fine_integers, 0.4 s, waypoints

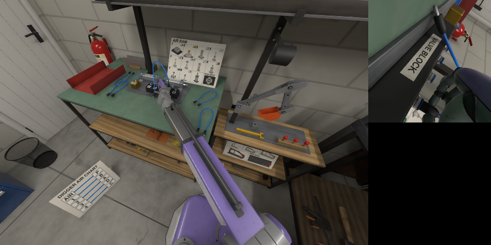R 718 560 900, 97 -21 -15, 21 98 0, 0, tips 18 34 104, 19 61 105, 7 33 70, -8 29 65, -17 31 57. Base. Head 20 50. Camera 28 199 1394, 60 22 -77, 34 -94 0
71802,55997,89984,1851,17149,-1588,0,1796,3370,10379,1925,6097,10464,666,3253,7018,-787,2866,6484,-1700,3092,5688,0,0,0,3505,8735

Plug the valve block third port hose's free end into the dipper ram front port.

71805,56000,89969,1859,17156,-1592,643,1719,3000,10375,1721,6562,10452,667,3590,8314,-865,2961,7039,-1718,3177,6727,14,-26,1,3501,8733
